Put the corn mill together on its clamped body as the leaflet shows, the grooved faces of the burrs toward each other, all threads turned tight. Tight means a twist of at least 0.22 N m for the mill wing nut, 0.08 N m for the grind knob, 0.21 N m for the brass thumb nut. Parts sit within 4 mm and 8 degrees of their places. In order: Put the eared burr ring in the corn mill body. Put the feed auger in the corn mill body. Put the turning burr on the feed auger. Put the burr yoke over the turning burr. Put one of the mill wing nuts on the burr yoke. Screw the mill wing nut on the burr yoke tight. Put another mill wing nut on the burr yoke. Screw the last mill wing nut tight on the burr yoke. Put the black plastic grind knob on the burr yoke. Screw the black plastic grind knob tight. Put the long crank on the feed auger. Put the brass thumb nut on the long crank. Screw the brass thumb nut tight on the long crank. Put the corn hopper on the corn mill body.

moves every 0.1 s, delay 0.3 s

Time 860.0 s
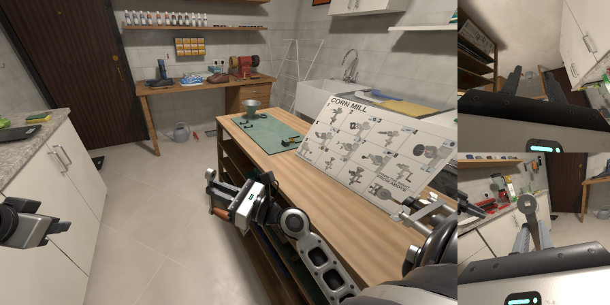C534 R483585335413500550550499587018e564606247 L398589309479579557404472504046e424600233 E470534

B469500510
B476500508
B483500505
B490500503
B496500499
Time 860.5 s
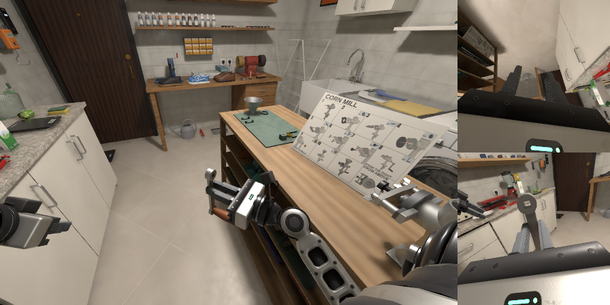C534 R483585335413500550550499587018e564606247 L398589310479579557404472503046e425600234 E470534

B496500491
B491500479
R502499499 B485500466
L501499499 B479501455
B475502445
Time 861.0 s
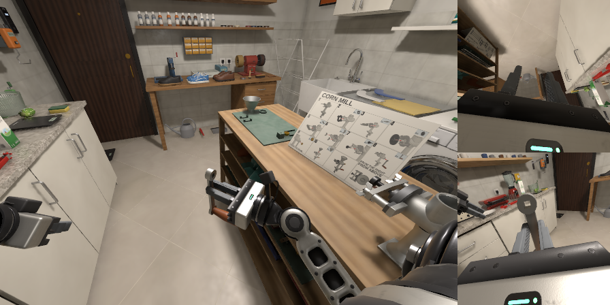C534 R483585334413500550550499587018e565606246 L398589309479579557404472504046e425600233 E470534

L501500500 B471502436
R501499500 B468502429
B466502424
L501499500 B465502422
B465502422
